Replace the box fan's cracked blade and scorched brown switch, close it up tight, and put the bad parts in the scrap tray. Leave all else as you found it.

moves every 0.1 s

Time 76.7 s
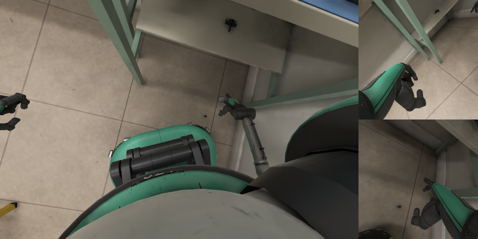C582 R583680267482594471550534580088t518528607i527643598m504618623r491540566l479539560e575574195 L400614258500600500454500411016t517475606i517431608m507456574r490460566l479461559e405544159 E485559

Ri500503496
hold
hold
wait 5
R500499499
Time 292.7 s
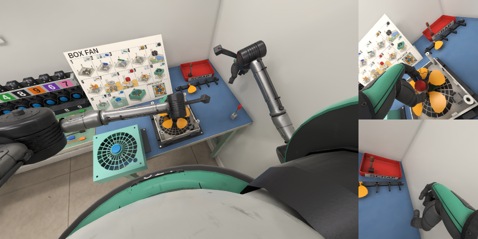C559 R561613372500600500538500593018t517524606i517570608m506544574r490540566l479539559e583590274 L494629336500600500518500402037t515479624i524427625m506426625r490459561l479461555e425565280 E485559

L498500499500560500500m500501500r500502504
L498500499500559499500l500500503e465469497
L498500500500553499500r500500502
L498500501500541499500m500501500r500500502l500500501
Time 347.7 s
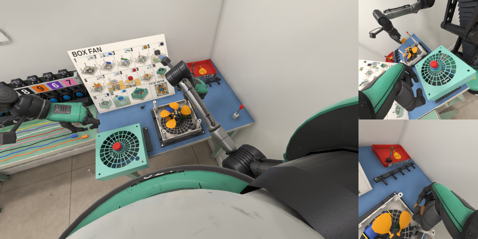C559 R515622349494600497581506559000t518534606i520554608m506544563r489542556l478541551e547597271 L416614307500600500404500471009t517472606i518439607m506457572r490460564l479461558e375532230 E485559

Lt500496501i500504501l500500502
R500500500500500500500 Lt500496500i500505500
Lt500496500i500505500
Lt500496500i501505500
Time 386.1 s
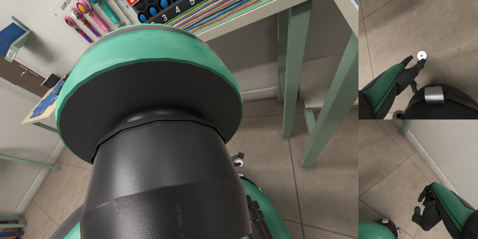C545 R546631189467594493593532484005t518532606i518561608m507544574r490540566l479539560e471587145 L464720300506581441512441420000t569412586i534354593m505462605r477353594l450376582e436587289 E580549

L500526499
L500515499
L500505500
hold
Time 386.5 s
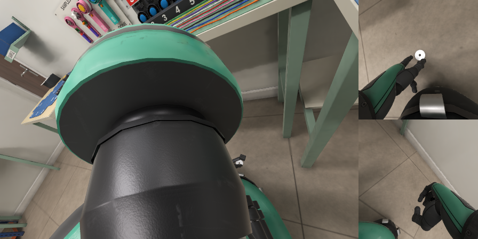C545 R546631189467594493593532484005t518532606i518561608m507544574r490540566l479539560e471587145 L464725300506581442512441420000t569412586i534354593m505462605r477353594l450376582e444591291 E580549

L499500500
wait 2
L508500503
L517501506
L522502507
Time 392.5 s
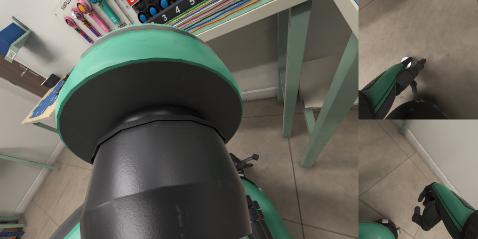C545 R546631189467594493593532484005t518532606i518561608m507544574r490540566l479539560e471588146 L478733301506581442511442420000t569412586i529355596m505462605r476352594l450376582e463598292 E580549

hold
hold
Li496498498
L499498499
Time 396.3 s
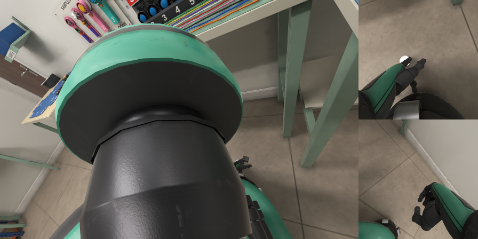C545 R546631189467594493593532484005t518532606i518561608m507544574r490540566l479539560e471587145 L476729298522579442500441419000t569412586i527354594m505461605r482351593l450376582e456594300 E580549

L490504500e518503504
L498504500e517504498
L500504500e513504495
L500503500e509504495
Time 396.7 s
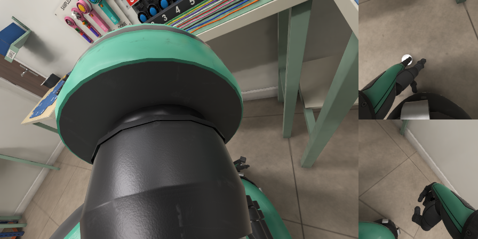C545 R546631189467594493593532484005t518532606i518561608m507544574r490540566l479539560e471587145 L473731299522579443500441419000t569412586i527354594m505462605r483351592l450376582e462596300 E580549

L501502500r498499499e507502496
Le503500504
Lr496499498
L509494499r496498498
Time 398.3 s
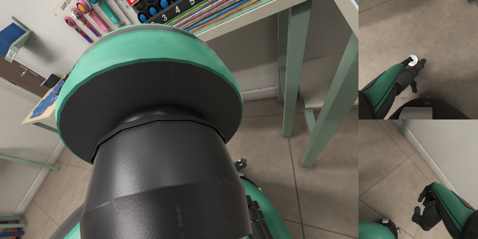C545 R546631189467594493593532484005t518532606i518561608m507544574r490540566l479539560e471587145 L471734301521585451508448415000t569412586i527354593m505462605r497352593l450376581e467598292 E580549

hold
Li501498497
L499500498r497500501
Lr497499500
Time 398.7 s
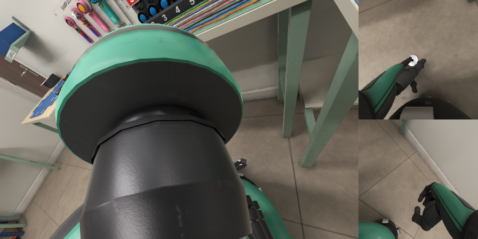C545 R546631189467594493593532484005t518532606i518561608m507544574r490540566l479539560e471587145 L470734302520585451508449415000t569412586i528354593m505462605r497353594l450376581e467598292 E580549

L500500500500500500500i500499498
Li500499499
Li499498498r499500500
hold
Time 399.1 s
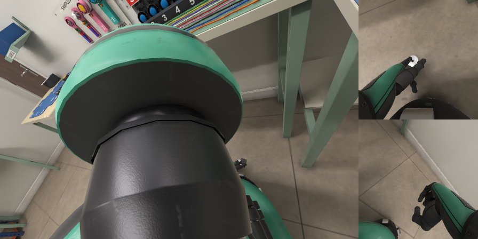C545 R546631189467594493593532484005t518532606i518561608m507544574r490540566l479539560e471587145 L470734302520585452508450414000t569412586i528353593m505462605r496354595l450376581e468599291 E580549

hold
hold
L500499499r499499499
L499499501e492498508
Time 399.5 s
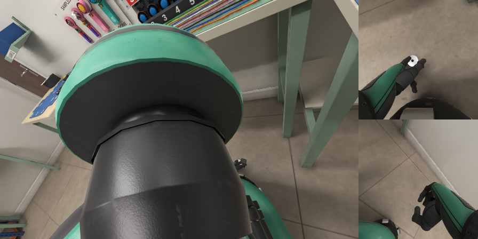C545 R546631189467594493593532484005t518532606i518561608m507544574r490540566l479539560e471587145 L470734302520585452508449414000t569412586i527352591m505462605r497354595l450376581e468598291 E580549

L500498504500500500500
L500498508e495498507
L501498509e496498508
L500499509501500500500e498499506
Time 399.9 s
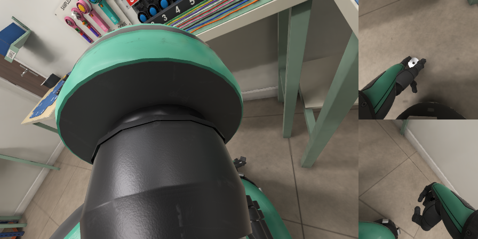C545 R546631189467594493593532484005t518532606i518561608m507544574r490540566l479539560e471587145 L471733305520585452508450414000t569412586i527352591m505462605r496353595l450376581e466598294 E580549

L503498510e500499504
L504498510501500499500e501499504
L504499510501500499500e502500504
L505499509502500499500e503500503
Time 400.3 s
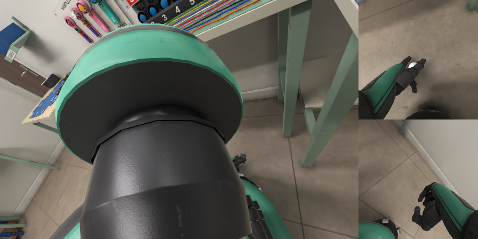C545 R546631189467594493593532484005t518532606i518561608m507544574r490540566l479539560e471587145 L472733309521586454507451413000t569412586i527352591m505462605r496353595l450376581e467598295 E580549

hold
hold
L499500500
hold
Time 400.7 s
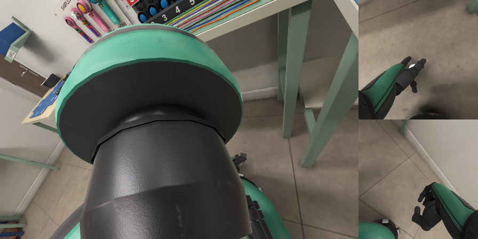C545 R546631189467594493593532484005t518532606i518561608m507544574r490540566l479539560e471587145 L473733310521587455507452412000t569412586i527352591m505462605r496353595l450376581e467598296 E580549

hold
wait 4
L500500501
hold
Le498501497
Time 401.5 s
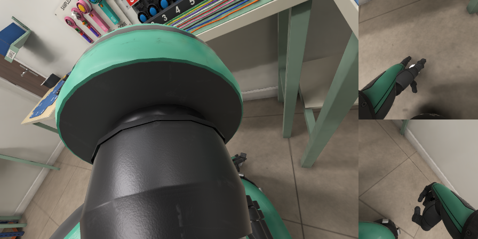C545 R546631189467594493593532484005t518532606i518561608m507544574r490540566l479539560e471587145 L473733310521587455507452412000t569412586i527352591m505462605r496353595l450376581e468598296 E580549

L501500495499500500500
L501497496e475496498
L506491505500501500500
L508487514
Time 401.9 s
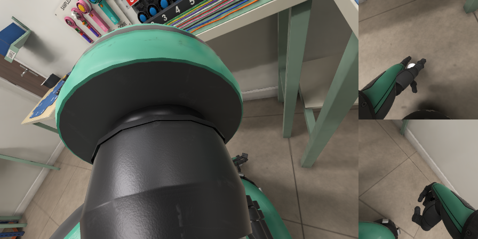C545 R546631189467594493593532484005t518532606i518561608m507544574r490540566l479539560e471587145 L475731310520586453506451413000t569412586i527352591m505462605r496353595l450376581e459596294 E580549

L506486512500503501500
L505488499497508504500
L506489491495512506500
L508491487494513507500
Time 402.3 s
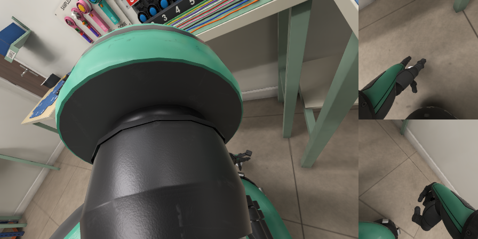C545 R546631189467594493593532484005t518532606i518561608m507544574r490540566l479539560e471587145 L477726308508584447499447415000t569412586i527352591m505462605r496353595l450376581e450594291 E580549

L509492486494514507500e496499498
L512492485495514506500e498500498
L515493484497513504500
L518495485498512502500e503500504
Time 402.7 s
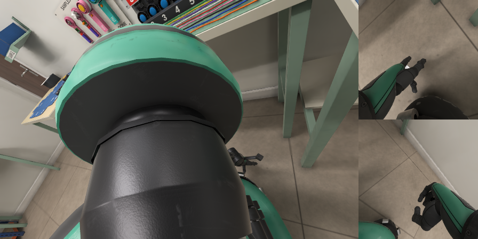C545 R546631189467594493593532484005t518532606i518561608m507544574r490540566l479539560e471587145 L481723301490581442487441420000t569412586i527352591m505462605r496353595l450376581e449593291 E580549

L520496485499512500500e505501506
L520497486500511500500e506501503
L516498488500508500500
L508499494500504500500
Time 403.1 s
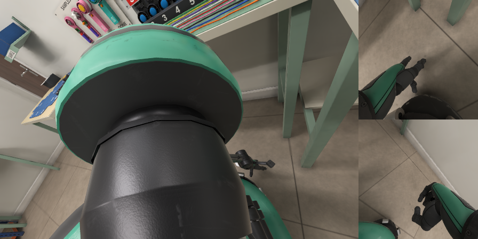C545 R546631189467594493593532484005t518532606i518561608m507544574r490540566l479539560e471587145 L488722296482581444476441423000t569412586i527352591m505462605r496353595l450376581e451594292 E580549

hold
hold
hold
B500500503
B499499514
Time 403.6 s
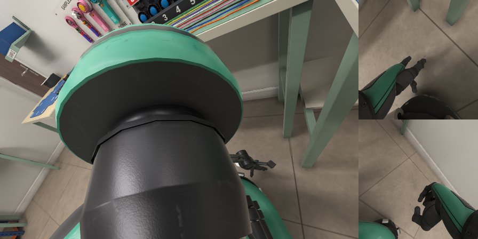C545 R546631189467594493593532484005t518532606i518561608m507544574r490540566l479539560e471587145 L489722296482581444476441423000t569412586i527352591m505462605r496353595l450376581e452594292 E580549

B499498531
B498497548
B498496559
B498495563
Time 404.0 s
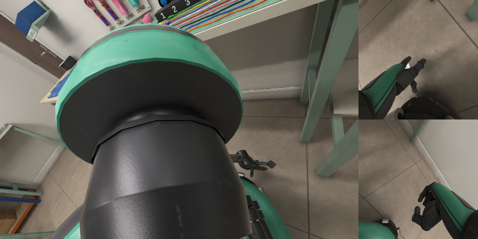C545 R546631189467594493593532484005t518532606i518561608m507544574r490540566l479539560e469587145 L489722296482581444476441423000t569412586i527352591m505462605r496353595l450376581e453594292 E580549

B498495561
B498496553
B499498539
B499499521
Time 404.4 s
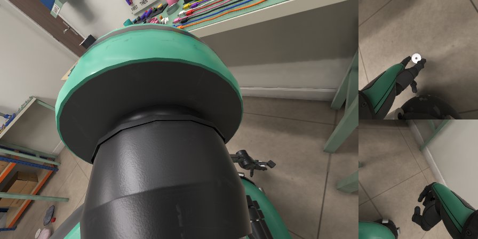C545 R546631189467594493593532484005t518532606i518561608m507544574r490540566l479539560e470587145 L489722296482581444476441423000t569412586i527352591m505462605r496353595l450376581e452594292 E580549

hold
hold
hold
hold
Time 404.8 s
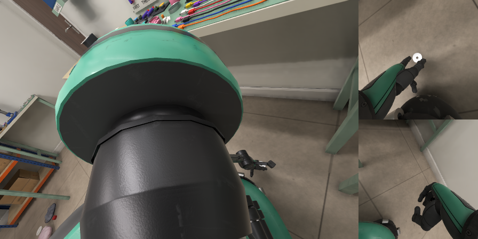C545 R546631189467594493593532484005t518532606i518561608m507544574r490540566l479539560e471587145 L488722296482581444476441423000t569412586i527352591m505462605r496353595l450376581e451594292 E580549

L502506497498500496500
L504512495497500491500
L505515494496500489500
L504513495497500491500
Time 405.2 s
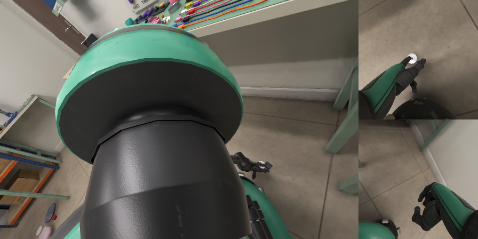C545 R546631189467594493593532484005t518532606i518561608m507544574r490540566l479539560e471587145 L491727294492580440468441426000t569412586i527352591m505462605r496353595l450376581e456596293 E580549

L502510499499500495500
L501508500
L500507500
L500506500
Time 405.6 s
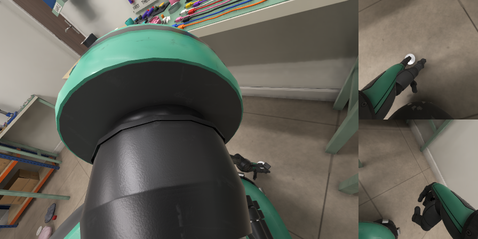C545 R546631189467594493593532484005t518532606i518561608m507544574r490540566l479539560e471587145 L491731294494580440467442426000t569412586i527352591m505462605r496353595l450376581e463597295 E580549

L500504499
L500503500
hold
L501501500
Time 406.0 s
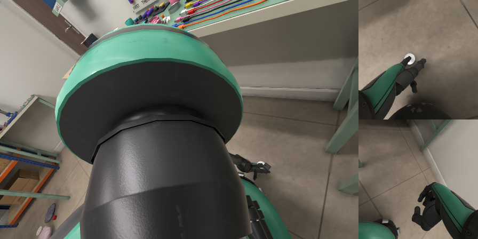C545 R546631189467594493593532484005t518532606i518561608m507544574r490540566l479539560e471587145 L491732294494580440467442426000t569412586i527352591m505462605r496353595l450376581e467598295 E580549

L500501500
L500501500
hold
Lr499500500
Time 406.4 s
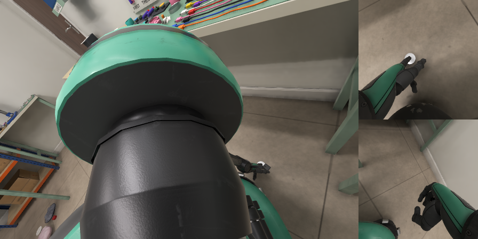C545 R546631189467594493593532484005t518532606i518561608m507544574r490540566l479539560e471587146 L491733294494581442467443425000t569412586i527352591m505462605r498354595l450376581e469598295 E580549

hold
hold
L501498499497500500500
hold
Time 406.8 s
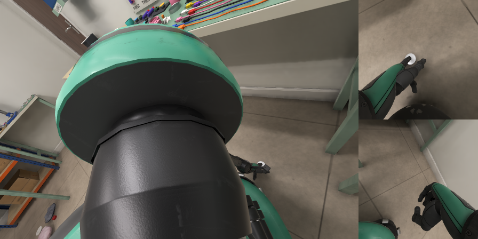C545 R546631189467594494593532484005t518532606i518561608m507544574r490540566l479539560e471587146 L491733295495582443467445424000t569412586i527352591m505462605r498355596l450376581e469598294 E580549

Lr499499499
hold
L502496499
L502494499
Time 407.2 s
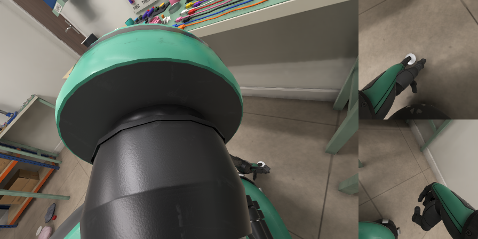C545 R546631189467594494593532484005t518532606i518561608m507544574r490540566l479539560e471587146 L491733295495582443467445423000t569412586i527352591m505462605r498355596l450376581e469598294 E580549

L502493499
L503493498
L503495499
L503498499499500501500
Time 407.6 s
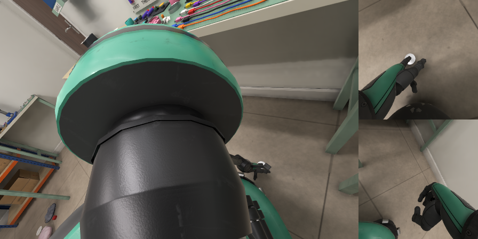C545 R546631189467594493593532484005t518532606i518561608m507544574r490540566l479539560e471587145 L491731294494580441467442425000t569412586i527352591m505462605r497355596l450376581e466598295 E580549

L504499498
L505500497499500501500
L504500499500500502500
L504501499
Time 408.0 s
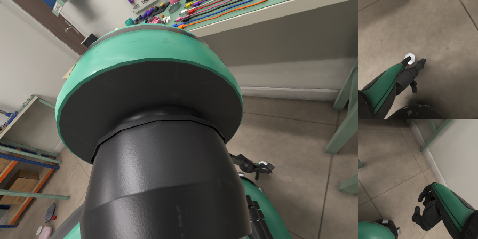C545 R546631189467594493593532484005t518532606i518561608m507544574r490540566l479539560e471587145 L493732293493580441469442425000t569412586i527352591m505462605r497355596l450376581e467598294 E580549

L503501498
L504501498500501501500
L504501498
hold
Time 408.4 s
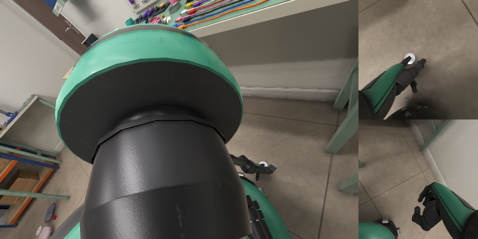C545 R546631189467594494593532484005t518532606i518561608m507544574r490540566l479539560e471588146 L494733294492582443469443423000t569412586i527352591m505462605r498355596l450376581e470599293 E580549

L504498499
L504495499r499499499
L504493499
hold
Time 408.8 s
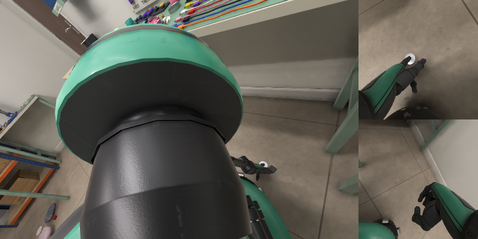C545 R546631189467594493593532484005t518532606i518561608m507544574r490540566l479539560e471587145 L494732293492582444469444423000t569412586i527352591m505462605r497355597l450376581e469599291 E580549

hold
hold
hold
hold
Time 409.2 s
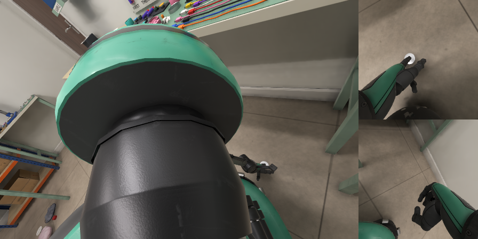C545 R546631189467594493593532484005t518532606i518561608m507544574r490540566l479539560e471587145 L495732293492580441469442425000t569412586i527352591m505462605r497355597l450376581e468598293 E580549

L499498499
L499499499499500500500
hold
L500500500499500500500
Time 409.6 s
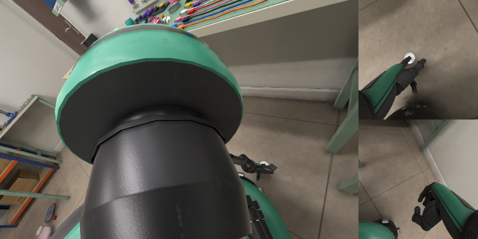C545 R546631189467594493593532484005t518532606i518561608m507544574r490540566l479539560e471587145 L495731293491580440469441426000t569412586i527352591m505462605r497355597l450376581e467598293 E580549

L500500499
L501500499
L502499499
L502499499
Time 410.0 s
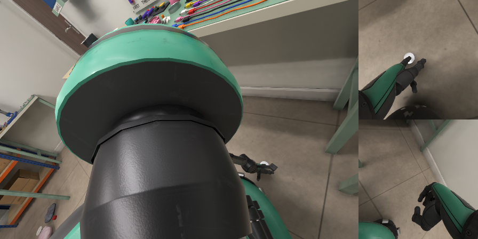C545 R546631189467594493593532484005t518532606i518561608m507544574r490540566l479539560e471587145 L495731292491580440469441426000t569412586i527352591m505462605r497355597l450376581e468598294 E580549

L502499499
L502500499
hold
L501500500
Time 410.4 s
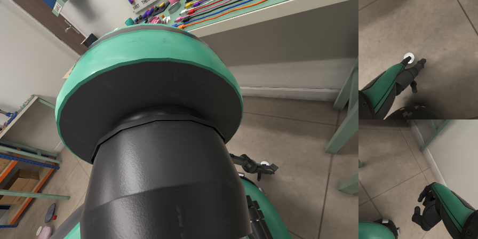C545 R546631189467594493593532484005t518532606i518561608m507544574r490540566l479539560e471587145 L496731292491580440469441426000t569412586i527352591m505462605r498355597l450376581e468598293 E580549

hold
hold
hold
L500499500
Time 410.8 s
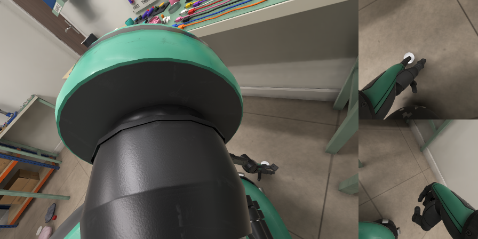C545 R546631189467594493593532484005t518532606i518561608m507544574r490540566l479539560e471587145 L496731292491580440469441426000t569412586i527352591m505462605r498355597l450376581e468598293 E580549

hold
hold
L500495499
L499491500
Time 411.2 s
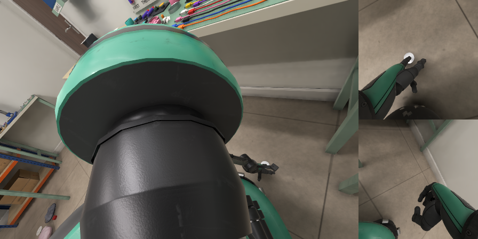C545 R546631189467594493593532484005t518532606i518561608m507544574r490540566l479539560e471587145 L496730292491580440469441426000t569412586i527352591m505462605r497355597l450376581e466598293 E580549

L496490504501502502500
L493490507503505503500
L491491509504507504500
L489492510504508504500
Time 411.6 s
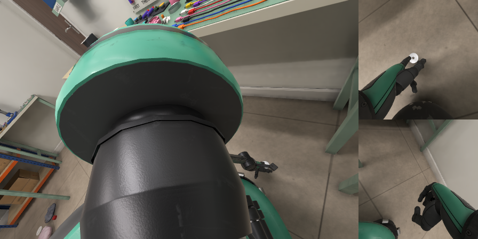C545 R546631189467594493593532484005t518532606i518561608m507544574r490540566l479539560e471587145 L493726295483581445466442426000t569412586i527352591m505462605r498355597l450376581e458596294 E580549

L490493509504509504500
L490493508504508504500
L494496505
hold
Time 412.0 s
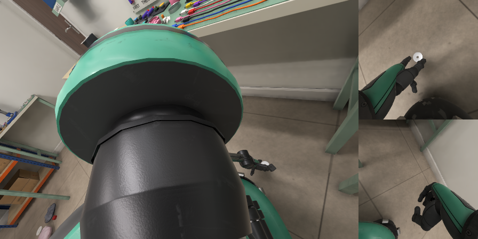C545 R546631189467594493593532484005t518532606i518561608m507544574r490540566l479539560e471587145 L489724298475583450462444426000t569412586i527352591m505462605r497355597l450376581e454595295 E580549

L500500500500501500500
hold
Li506511512m500481517r488503505l502508509
Li507505506m500425523r483500501l501503504
